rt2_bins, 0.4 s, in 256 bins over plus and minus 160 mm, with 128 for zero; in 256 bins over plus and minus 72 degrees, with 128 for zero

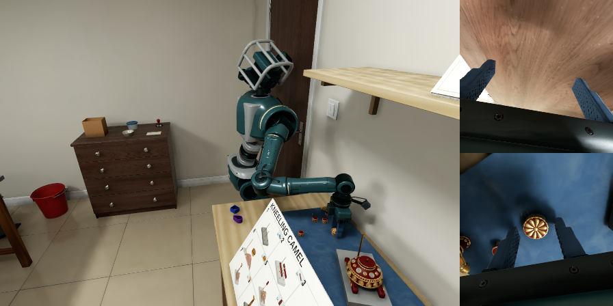R 163 -588 38, 1 0 -100, -30 -95 -1, 50. L 214 455 408, 82 16 -55, 17 -98 -3, 110. Base. Camera -394 -1270 733, 17 89 -41, 98 -20 -3

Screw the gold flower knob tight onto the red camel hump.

0 128 128 120 128 128 128 235 128 128 128 128 128 128 0 128 128 128
